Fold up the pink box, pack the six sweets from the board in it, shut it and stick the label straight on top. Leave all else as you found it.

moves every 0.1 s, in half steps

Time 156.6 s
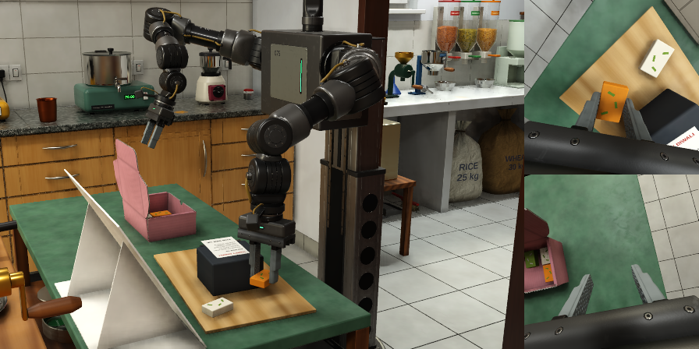C514 R406609752463591480453500588060e409518814 L498635557495600493417500555035e547541593

L474402534487516506500e544442498
L454430558480520509500e532460500
L438458578473520514500e522474501
L429474588472520518500e504490501
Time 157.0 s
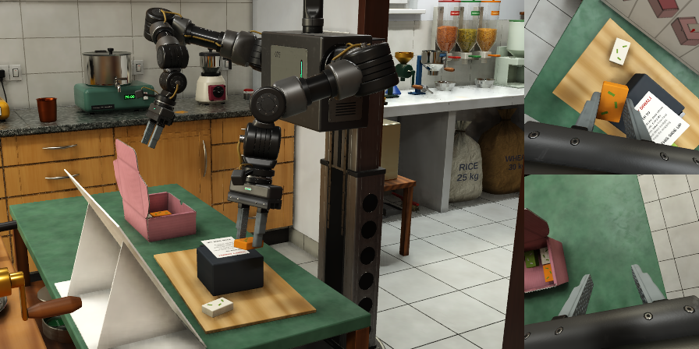C514 R406609752463591480453500588060e409518815 L488622570485596478425504566035e554533592

L428476591475522519500e490494501
L429474594482522515500e470488504
L430476596489522510500
L430478596496522506500
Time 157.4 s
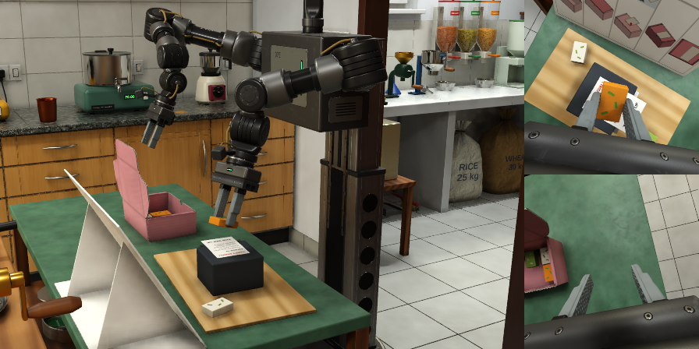C514 R406609752463591480453500588060e409518814 L475617587473592470434505575035e548530593

L430478598501522502500
L433478599503520501500
L435478599503520501500e422476525
L435482601503520501500e417476531
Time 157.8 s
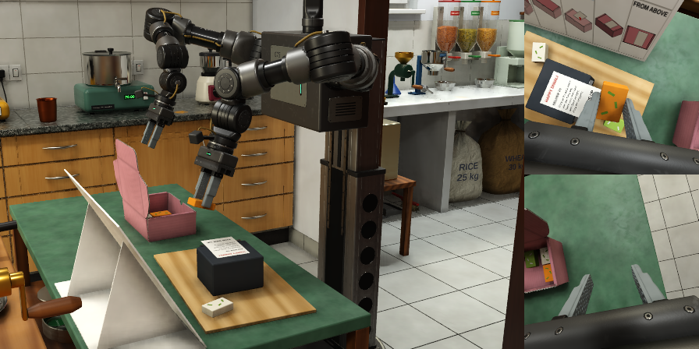C514 R406609752463591480453500588060e409518814 L460612610467591475447504585035e533527597

L437488600503516503500e422486531
L443504604506510504500e421500534
L452520605508504504500e418506539
L456530606510502503500
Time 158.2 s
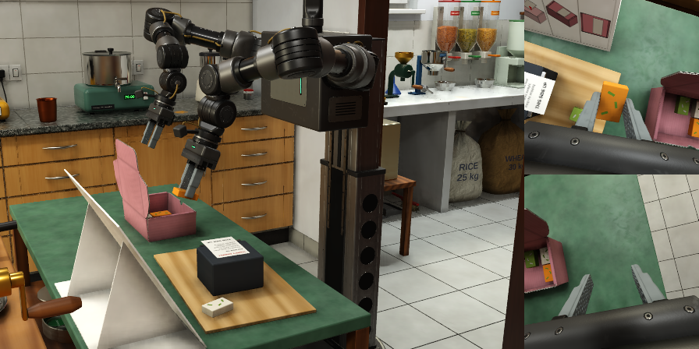C514 R406609752463591480453500588060e409518814 L449614631464591481452499588035e516525605

L459532607510502503500
L459534609510502499500
L461536609511502490500
L464538610514502480500
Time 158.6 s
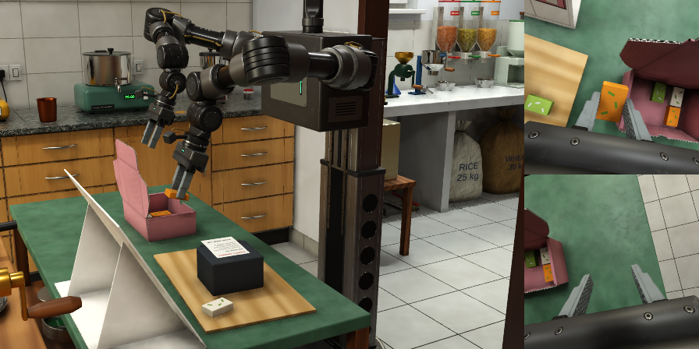C514 R406609752463591480453500588060e409518814 L441620651466593488453495588035e499530616

L466536611514500472500e413520585
L468536608510500469500e412518600
L468536608509500470500e417522609
L467536607506500475500
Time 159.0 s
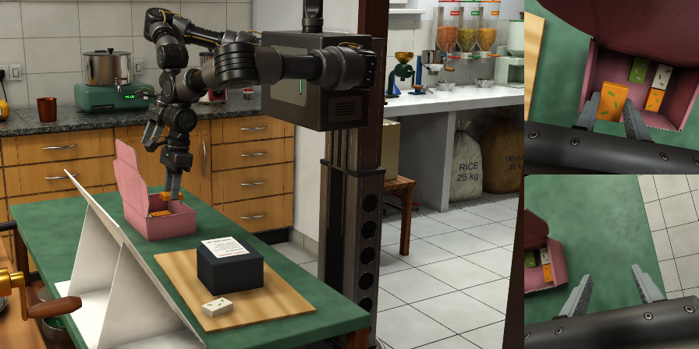C514 R406609752463591480453500588060e409518814 L434629676489599496452498588035e481535636

L469530600503500484500
L480518564
L493506523499500498500
hold
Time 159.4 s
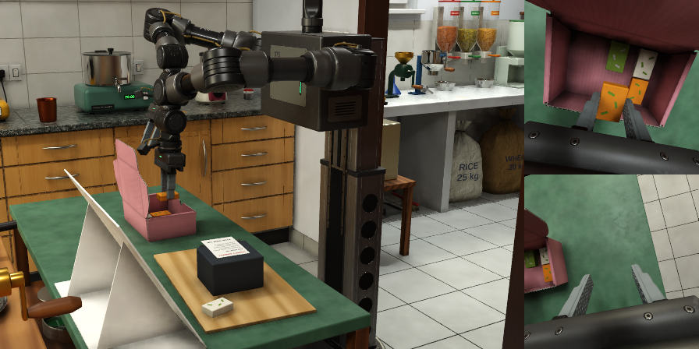C514 R406609752463591480453500588060e409518814 L430633687494600496452501588035e474539650

hold
L499500498
hold
L500518500
